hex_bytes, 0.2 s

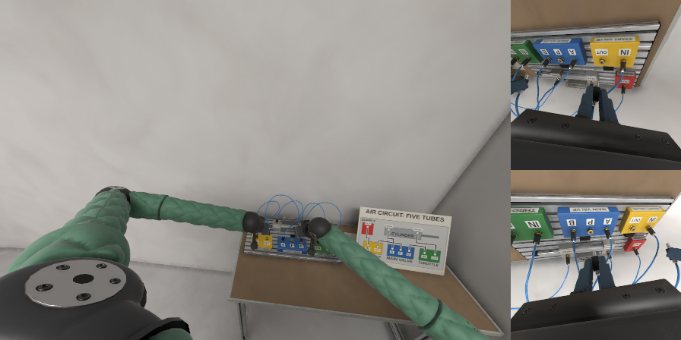R 216 717 552, -16 82 55, -98 -7 -18, 12. L 44 717 572, 31 81 49, -90 8 44, 12. Base. Camera 907, 0 53 85, 100 0 0

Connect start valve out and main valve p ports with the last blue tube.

88F7F59F384F6467CDFFF88B8199F679563C857FF2800800800
